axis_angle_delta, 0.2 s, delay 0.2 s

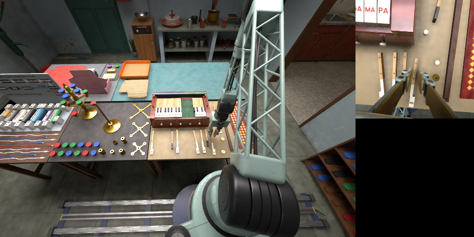R 476 -233 61, 0 1 -100, -33 -95 -1, 22. Base. Camera 51 189 1000, 56 -17 -81, -28 -96 0

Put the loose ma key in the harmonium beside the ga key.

position: 0.0 0.0 -0.6; rotation: -0.97 -0.23 -0.07 0.4
base: 0.0 0.0 0.0
